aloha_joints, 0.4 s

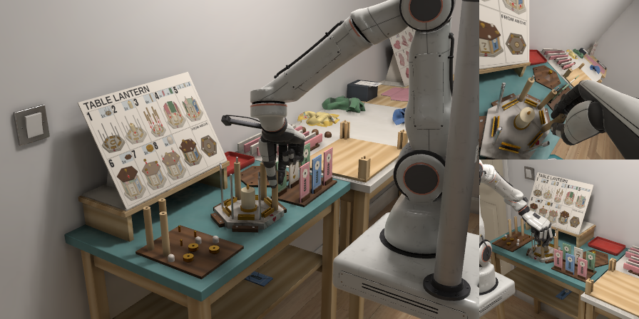R joints -16 -3 133 -66 67 97, 479 -26 115, 2 -2 -100, 35 -94 3, 7, tips 21 53 176, 34 81 178, 9 82 177, -14 57 87, -28 55 79. Torso joints 479. Base. Camera -338 1160 720, 58 -73 -35, -79 -61 -3
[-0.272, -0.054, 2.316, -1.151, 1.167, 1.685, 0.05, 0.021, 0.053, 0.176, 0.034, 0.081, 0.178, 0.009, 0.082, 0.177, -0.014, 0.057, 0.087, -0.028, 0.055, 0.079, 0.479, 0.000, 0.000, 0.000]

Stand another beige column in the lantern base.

[-0.272, -0.058, 2.321, -1.153, 1.155, 1.675, 0.07, 0.021, 0.052, 0.176, 0.034, 0.082, 0.178, 0.009, 0.084, 0.178, -0.014, 0.057, 0.086, -0.029, 0.055, 0.080, 0.479, 0.000, 0.000, 0.000]
